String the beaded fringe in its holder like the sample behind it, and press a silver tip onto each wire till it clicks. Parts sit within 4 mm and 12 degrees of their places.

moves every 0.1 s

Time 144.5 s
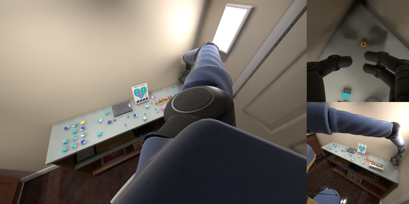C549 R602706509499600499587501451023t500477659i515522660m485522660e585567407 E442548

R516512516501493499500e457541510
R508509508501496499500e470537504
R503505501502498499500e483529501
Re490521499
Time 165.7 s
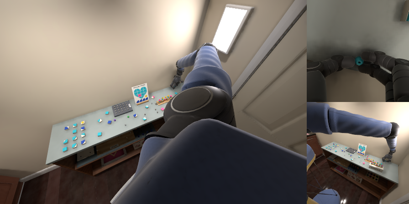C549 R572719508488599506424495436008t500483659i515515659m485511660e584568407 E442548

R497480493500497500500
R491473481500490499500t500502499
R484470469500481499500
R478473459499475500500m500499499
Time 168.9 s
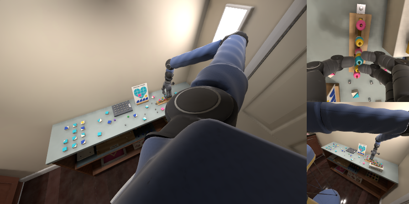C548 R537700450494600494542497409009t500482659i515515660m485511660e609551395 E442548

R500495498t500497500i500503500m500503500
R498489494500499500500t500496500i500505500m500505500
R495484488500496499500m500507500
R487489473501491499500t500499500i500502500m500506500
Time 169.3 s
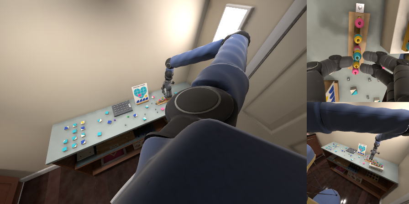C549 R536696448495600494545497411017t500478659i515520660m485516660e611549393 E442548

R478498458502487499500
R474508450502485498500
R473514448502484498500
R473517448502483499500
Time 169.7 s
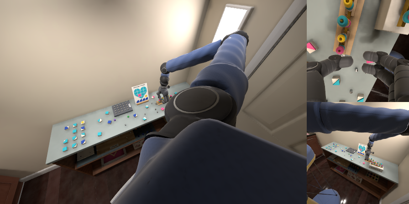C548 R527698432498600496560498420019t500478659i515520660m485520660e608550395 E442548

R475516450502484499500
R479515457502487500500
R484516466501490500500
R490514477500493500500
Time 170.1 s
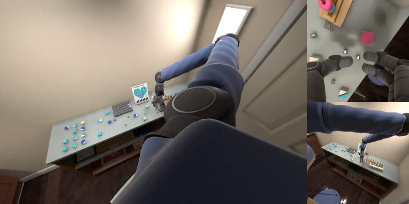C548 R516707411500600500578500437019t500479659i515520660m485520660e602554400 E442548

R495511487500496500500
R497505494
hold
R501498498
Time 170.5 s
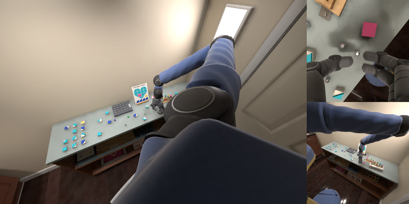C548 R514710407500600500580500440019t500479659i515520660m485520660e599556401 E442548

hold
hold
hold
R499507500
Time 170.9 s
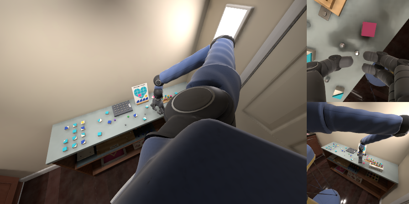C548 R514711408500600500580500440019t500479659i515520660m485520660e599556401 E442548

R497516500
R498517500
R499512499
R500505498
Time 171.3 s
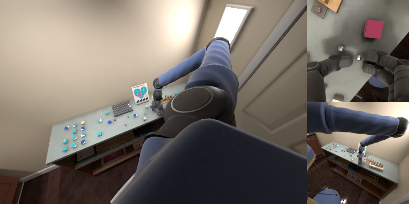C548 R513718408500600499580500440019t500479659i515520660m485520660e596559403 E442548

hold
hold
Rt500506500i500495500m500495500
Rt500507500
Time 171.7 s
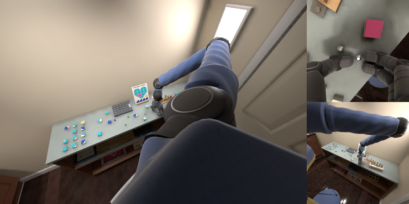C548 R513718408500600500580500440014t500481659i515518660m485518660e595559403 E442548

Ri500495500m500495500
Rt500504500i500495500m500495500
Rt500503500i500495500m500495500
Rt500498500i500500499m500495500
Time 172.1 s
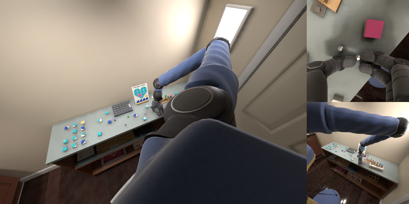C548 R513718408500600500580500440005t500486660i515514661m485512660e596559403 E442548

Rm500495500
Rt500501499i500498499m500500499
Rt500504498i500496499m500499499
Rt500505498i500495499m500500499
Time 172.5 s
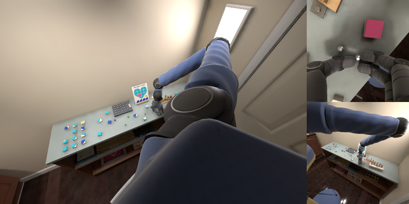C548 R513718408500600500580500440004t500485659i515514660m485510660e596559403 E442548

hold
hold
R502488501
R504478506
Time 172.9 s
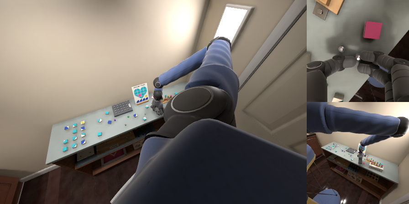C548 R514715408500600500580500440003t500486659i515514661m485509659e597559402 E442548

R509470517500503500500
R515467529500505500500
R521468540500507500500
R524471545500508500500
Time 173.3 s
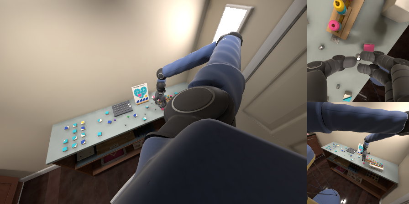C548 R521702423500600500574500433003t500486659i515514661m485509659e605552398 E442548

R524473546500508500500
R523474544501507499500
R520478539501506499500
R516484531500506500500
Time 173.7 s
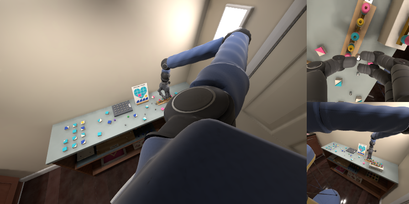C548 R531692442500600499567500426003t500486659i515514661m485509659e610547394 E442548

R512492522500504500500
R509497515501503500500
R504500506
R501499500
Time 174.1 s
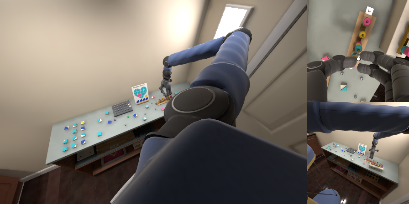C548 R534691447499600500564500423003t500486659i515514661m485509659e610547394 E442548

Rt500502499i500495497e501513499
Re501513498
hold
hold
R502500500
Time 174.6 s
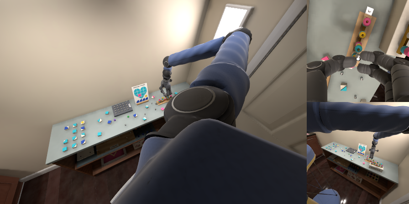C548 R534691447500600500564500423003t500486659i515513660m485509659e610547394 E442548

R504502502
R505503502
R505503501
R503503500
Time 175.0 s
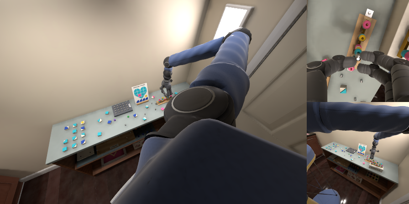C548 R536693448500600500564500423003t500486659i515513660m485509659e610547394 E442548

R501503499
hold
R500499498
hold
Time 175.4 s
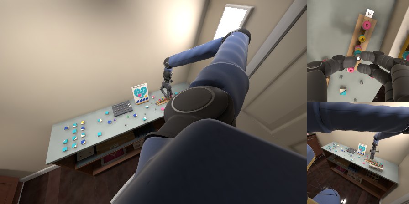C548 R536694449500600500564500423003t500486659i515513660m485509659e610547394 E442548

hold
R500501498t500503498i500494497m500498499
R500504499t500507496i500491495m500496497
R500505499t500511494i500488494m500493496
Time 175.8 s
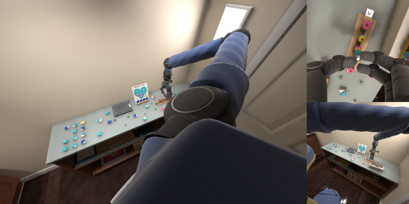C548 R536695449500600500564500423002t500486659i515513660m485508658e609547395 E442548

R500505498
Ri500487493
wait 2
R500500499t500505497i500493497
Rt500499500i500499500
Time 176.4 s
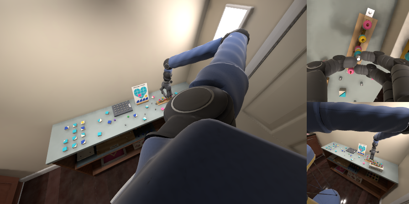C548 R536696449500600500564500423000t500487659i515514660m485502655e609548395 E442548

R500499498t500498500i500501500m500502500
R500498498t500497500i500503500m500504500
Rt500496500i500504500m500505500
R500496498t500492501i500508500m500512502
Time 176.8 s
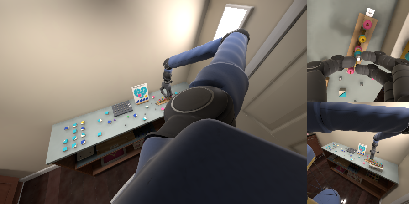C548 R536696449500600500564500423005t500483658i515516660m485506655e609548395 E442548

R497491495t500495500i500505500m500512503
R492488489i500502500m500510504
R483494478m500506503
R475503468
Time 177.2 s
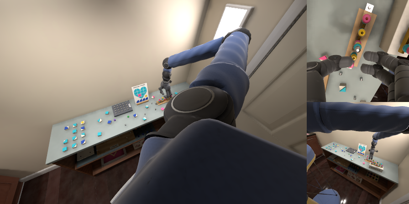C548 R532694444499600500564500423018t500478658i515521660m485518659e609547394 E442548

R469512463m500502501
R467517461
R468519461m500501500
R471518464
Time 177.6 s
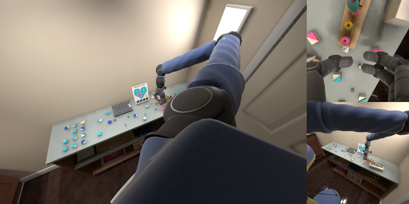C548 R518701428500600500564500423019t500478658i515521660m485519660e603552399 E442548

R476517469
R483516477
R489513484500500500500
R493510490
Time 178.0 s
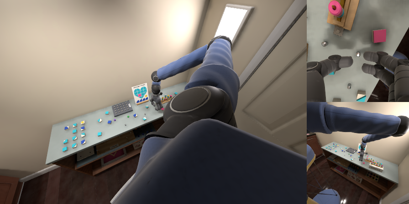C548 R509708418500600500564500423020t500478658i515520660m485520660e596558403 E442548

R497505495
hold
hold
R500507499
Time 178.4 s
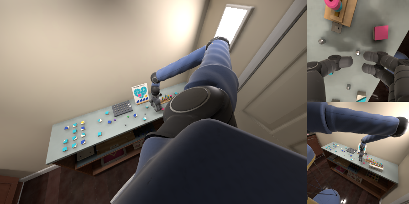C548 R509710417500600500564500423020t500478658i515520660m485520660e595559403 E442548

R500515499
R500516499
R499512499
R501506499
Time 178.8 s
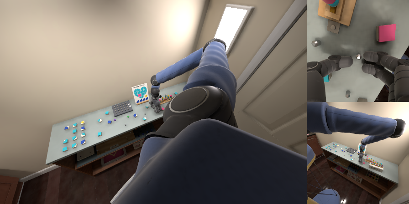C548 R508717417500600500564500423020t500478658i515520660m485520660e592562405 E442548

hold
hold
hold
R499499498t500504500i500496500m500496500
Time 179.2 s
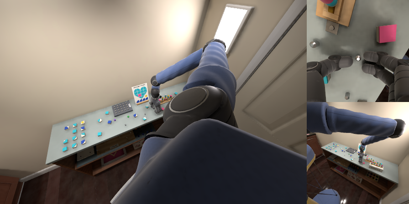C548 R509717417500600500564500423020t500478658i515520660m485520660e592562405 E442548

Rt500505500i500495500m500495500
Rt500505500i500495500m500495500
Rt500504500i500495500m500495500
Rt500503500i500495500m500495500
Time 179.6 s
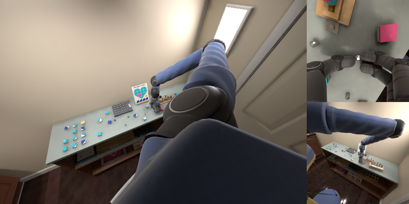C548 R508718417500600500564500423009t500484659i515515660m485514660e592562405 E442548

Rt500503500i500495500m500495500
Rt500498500i500500499m500495500
Rt500500499i500499499m500499500
Rt500502498i500497498m500500499
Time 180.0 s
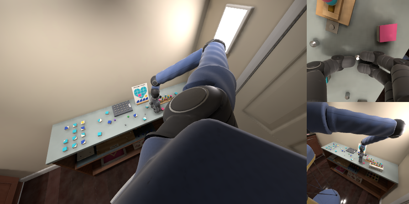C548 R508718417500600500564500423005t500484659i515514660m485509660e592562405 E442548

Rt500504498m500500499
hold
Ri500497499
hold
Rm500499500
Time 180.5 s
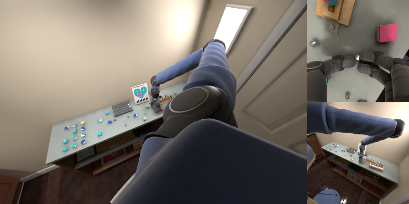C548 R508718417500600500564500423004t500485658i515513660m485509659e592562405 E442548

Ri500496499
R500496499
R502488501
R504478504
R512470515
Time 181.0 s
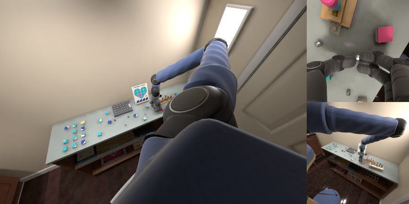C548 R509713418500600500564500423003t500485658i515513661m485509659e595560403 E442548

R518465526
R524466535
R526470539
R525476535
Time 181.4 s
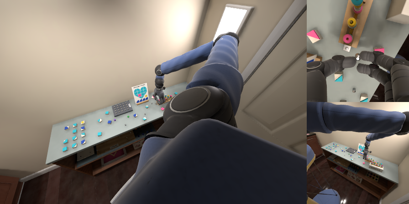C548 R519700433500600500564500423003t500485658i515513661m485509659e603552399 E442548

R520481530
R515490521
R510496513
R505499506e500505501
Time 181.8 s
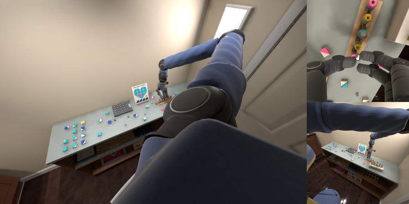C548 R526695443500600500564500423003t500485658i515513661m485509659e605549397 E442548

Re499506501
hold
hold
R501500499
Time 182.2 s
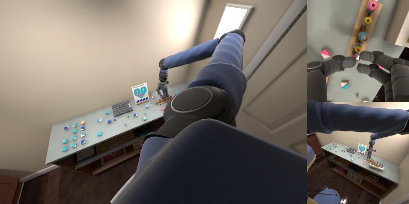C548 R526695443500600500564500423003t500485658i515513661m485509659e606549397 E442548

R503502501
R504503501
R504503501
R502503500
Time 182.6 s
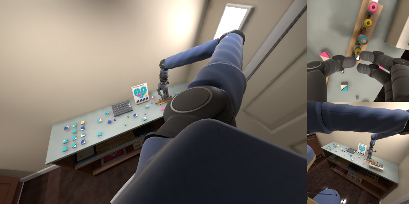C548 R528696444500600500564500423003t500485658i515513661m485509659e606549397 E442548

R500503498
R500502497
hold
hold
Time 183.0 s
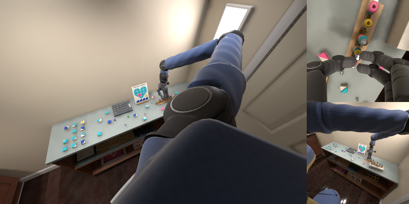C548 R528698444500600500564500423003t500485658i515513661m485509659e605550397 E442548

hold
R500501499t500505498i500493496m500497498
R501503499t500509496i500490495m500494497
R501504499t500511494i500488493m500493496
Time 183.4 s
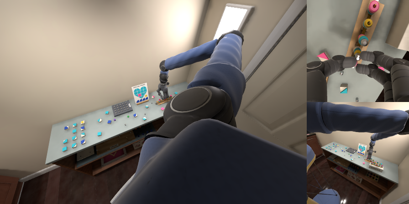C548 R528699445500600500564500423001t500486658i515513660m485505657e605550398 E442548

R501505499
R501504499i500487493
Ri500486493
Rt500510495m500499500
hold
Rt500508496i500489495
Rt500503499i500496499
R501500499t500499500i500501500m500501500
Rt500497500i500502500m500503500
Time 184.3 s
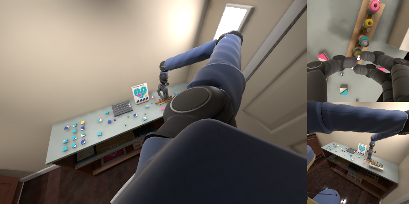C548 R528700445500600500564500423000t500486658i515514660m485501656e604550398 E442548

R501499498t500496500i500504500m500504500
R501497498t500495500i500504500m500505500
R500495498t500493501i500506500m500513503
R496490495500498500500t500496501i500503500m500513504
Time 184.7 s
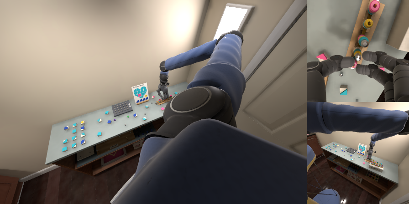C548 R528699444500600500564500423011t500480658i515519660m485508656e605550398 E442548

R491486489500495500500m500511503
R479490478500489500500m500506502
R467498467500484500500
R460505461500481500500
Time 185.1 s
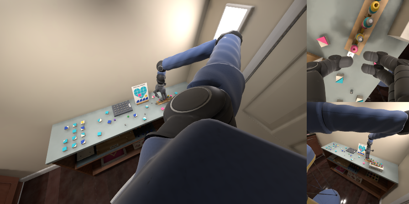C548 R519696436500600500575500434019t500478659i515520660m485519660e603551399 E442548

R458509458500480500500
R457510457500479500500
R458510458500479500500e470519515
R459510458499479500500e466518515
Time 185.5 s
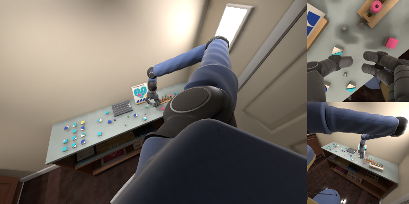C548 R500701418500600500592500461019t500478659i515520660m485519660e592559405 E442548

R460509460499481500500e467520513
R467511466500484500500e471518511
R475512472500487500500e476516508
R483510482500492501500
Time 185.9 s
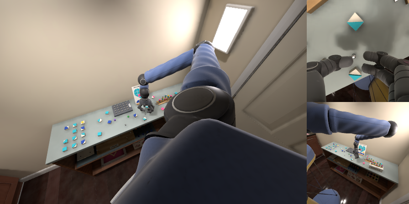C548 R485707404500600500599500485019t500478659i515520660m485519660e579567410 E442548

R491510489500495500500
R496505494
hold
hold
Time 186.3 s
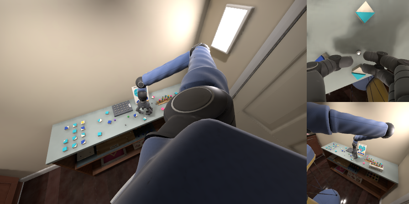C548 R483710401500600500599500490019t500478659i515520660m485519660e576570411 E442548

R501508499
R501516498
R501516498
R501512499
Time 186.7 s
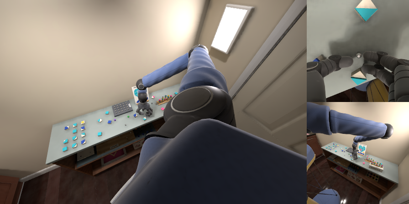C548 R483715401500600500599500490019t500478659i515520660m485519660e574572411 E442548

R501506499
hold
hold
R500498499t500505500i500495500m500496501
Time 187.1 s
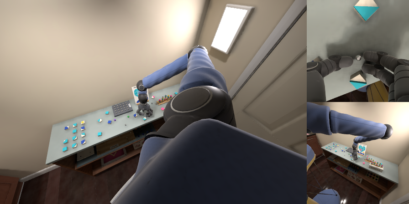C548 R483717401500600500599500490019t500478659i515520660m485519660e574573411 E442548

Rt500506500
Rt500506500i500494500m500495500
Rt500504500i500494500m500494500
Rt500503500i500494500m500494500
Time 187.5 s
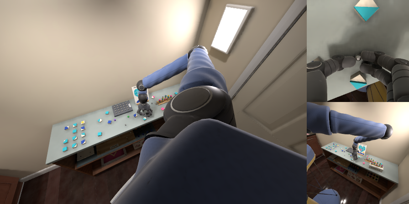C548 R483717401500600500599500490007t500485659i515514661m485514660e574573411 E442548

Rt500498500i500500499m500495500
Rt500500499i500498499m500498499
Rt500502498i500497498
Rt500504498m500499499
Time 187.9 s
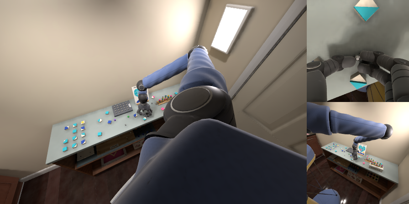C548 R483717401500600500599500490005t500484659i515513660m485510660e574573411 E442548

Ri500497499m500499499
Ri500496499
hold
hold
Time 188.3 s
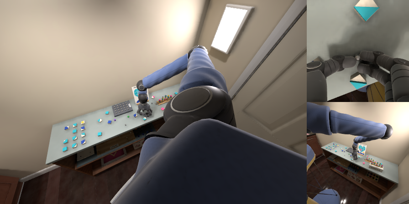C548 R483717401500600500599500490003t500485658i515513661m485509659e574573411 E442548

R502490500500501500500i500496498m500499500
R505481504500503500500
R512476513500508500500
R521475522500513500500
